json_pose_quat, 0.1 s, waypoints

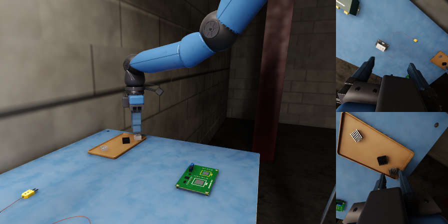R 509 -515 53, 0 0 -100, 30 -95 0, 37. L 637 -2 309, 0 0 -100, 0 -100 0, 94. Base. Camera 360 240 294, 4 -97 -23, -100 -4 1
{"right": {"position": [0.509, -0.515, 0.053], "rotation": [0.001, 0.988, 0.154, 0.000], "gripper": 0.037}, "left": {"position": [0.637, -0.002, 0.309], "rotation": [0.000, 1.000, 0.001, 0.000], "gripper": 0.094}, "base": [0.000, 0.000, 0.000]}

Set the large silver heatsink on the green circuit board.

{"right": {"position": [0.506, -0.519, 0.053], "rotation": [0.001, 0.988, 0.154, -0.001], "gripper": 0.038}, "left": {"position": [0.638, -0.002, 0.308]}, "base": [0.001, 0.000, 0.000]}
